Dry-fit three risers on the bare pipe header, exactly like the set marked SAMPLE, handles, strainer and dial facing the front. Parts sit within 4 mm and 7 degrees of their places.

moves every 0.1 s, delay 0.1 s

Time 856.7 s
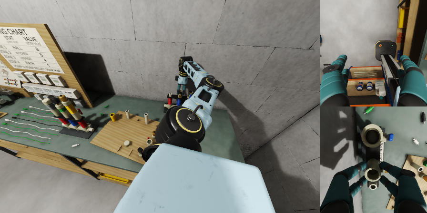C543 R538618418499600500483499401027t519478631i519522630m481521630r481479631e549564342 L424567182500600500527500596112t519566631i519434631m481434631r481566631e445540114 E426543

R500476498
R500476498
R500483498i500501500r500499500
hold
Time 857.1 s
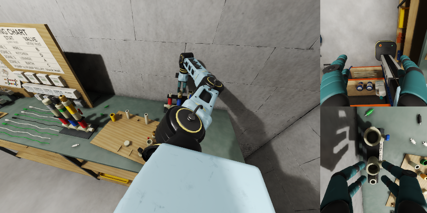C543 R538611418499600500483500401035t519474631i519525631m481525631r481475631e549563342 L424567182500600500527500596112t519566631i519434631m481434631r481566631e445540114 E426543

R501497499
hold
hold
R500499499
hold
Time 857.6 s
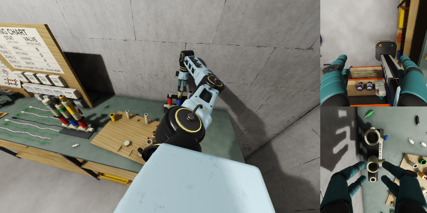C543 R538609418499600500483499401036t519474631i519526631m481525631r481474631e549563342 L424567182500600500527500596112t519566631i519434631m481434631r481566631e445540114 E426543

hold
hold
R501498499
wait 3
B499501499
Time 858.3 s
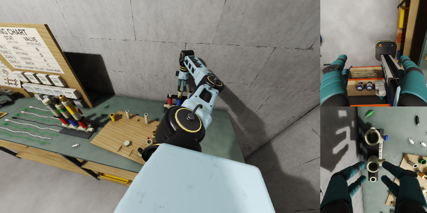C543 R539609418499600500483499401036t519474631i519526631m481525631r481474631e549562342 L424567182500600500527500596112t519566631i519434631m481434631r481566631e445540114 E426543

B492506495
B481516489
B470525483
B465529480
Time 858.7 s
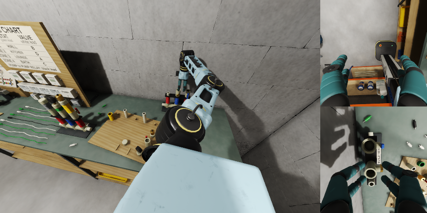C543 R539610417499600499483499401036t519474631i519526631m481525631r481474631e549562342 L424567181501600499527501596112t519566631i519434631m481434631r481566631e447540113 E426543

B468527481
B478519487
R494503504
hold
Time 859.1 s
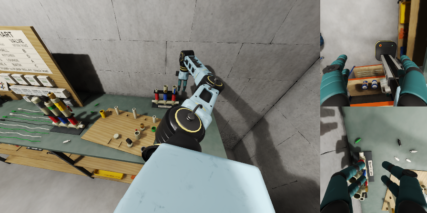C542 R538608419498600500483500401036t519474631i519526631m481525631r481474631e546563346 L423567183499600501527499596112t519566631i519434631m481434631r481566631e442541118 E425543

hold
hold
hold
hold
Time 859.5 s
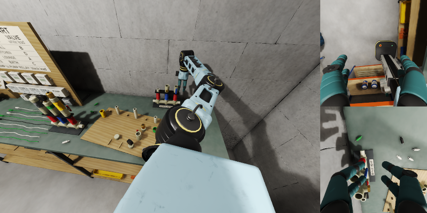C543 R539610417499600499483499401036t519474631i519526631m481525631r481474631e550562341 L424567182500600499527500596112t519566631i519434631m481434631r481566631e446540113 E426543

hold
hold
hold
hold
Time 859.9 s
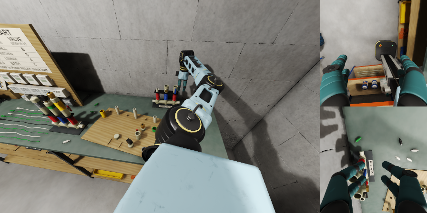C543 R538609418499600500483499401036t519474631i519526631m481525631r481474631e549563343 L424567182500600500527500596112t519566631i519434631m481434631r481566631e445540115 E426543

hold
hold
R487502491500498500500t500498500i500502500m500503500r500498500
R472507484500495500500
